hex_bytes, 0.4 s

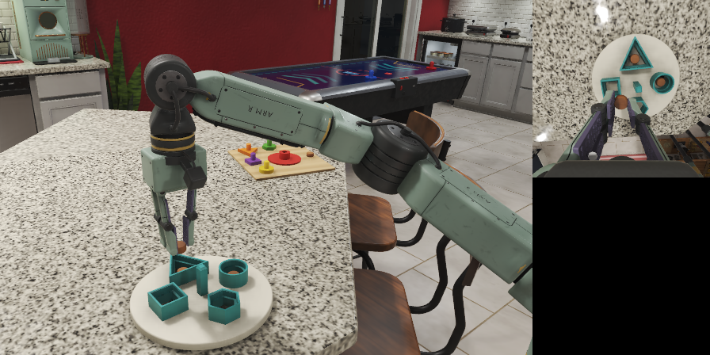R -131 371 640, 0 100 0, 83 0 55, 20. Base. Camera 514, 1 38 92, 100 -2 0

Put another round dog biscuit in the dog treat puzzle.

7D86E89C6800800800D7C800800800
